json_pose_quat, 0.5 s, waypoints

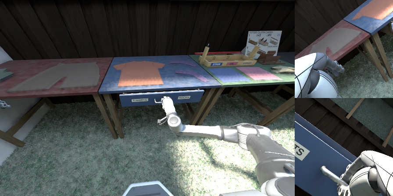R 671 -178 706, 76 1 -65, 65 0 76, 0, tips 18 48 131, 23 58 134, 6 58 132, -12 60 131. L 398 545 960, 0 0 -100, -100 0 0, 104, tips 9 10 133, 25 -112 135, 7 -113 135, -11 -113 131. Base. Head -5 42. Camera 138 -6 1251, 74 -7 -67, -9 -100 0
{"right": {"position": [0.671, -0.178, 0.706], "rotation": [0.294, 0.642, 0.642, 0.299], "gripper": 0.000, "thumb": [0.018, 0.048, 0.131], "index": [0.023, 0.058, 0.134], "middle": [0.006, 0.058, 0.132], "ring": [-0.012, 0.060, 0.131]}, "left": {"position": [0.398, 0.545, 0.960], "rotation": [0.002, 0.707, -0.707, 0.000], "gripper": 0.104, "thumb": [0.009, 0.010, 0.133], "index": [0.025, -0.112, 0.135], "middle": [0.007, -0.113, 0.135], "ring": [-0.011, -0.113, 0.131]}, "base": [0.000, 0.000, 0.000], "head": [-0.088, 0.732]}

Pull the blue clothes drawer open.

{"right": {"position": [0.617, -0.178, 0.710], "rotation": [0.295, 0.643, 0.641, 0.300], "thumb": [0.017, 0.078, 0.115], "index": [0.021, 0.038, 0.125], "middle": [0.006, 0.054, 0.131], "ring": [-0.012, 0.054, 0.128]}, "left": {"rotation": [0.001, 0.707, -0.707, 0.000]}}
